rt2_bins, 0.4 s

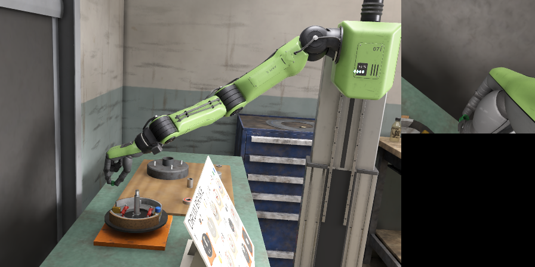R 427 -721 968, -1 -24 -97, 26 -94 23, 1, tips 15 34 124, 16 57 126, 7 45 66, -10 42 59. Base. Camera 1430 -236 1380, -95 -21 -22, -23 97 6

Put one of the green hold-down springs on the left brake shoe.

0 173 188 120 168 127 102 255 128 128 128 128 128 128 128 128 128 128 128 128 128 128 128
